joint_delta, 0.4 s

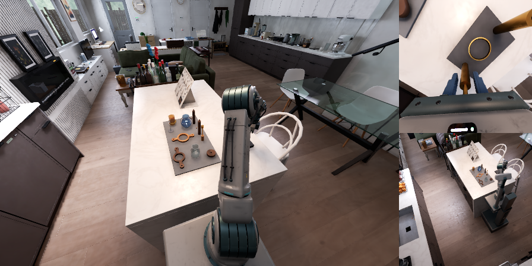R joints 21 44 -31 86 24 56 76, 498 -379 115, 0 -1 -100, 72 -69 1, 36. Torso joints 606. Base. Head -19 42. Camera 2 123 714, 70 -24 -67, -32 -95 0

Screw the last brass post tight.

R580479623496400483048500 B500500500
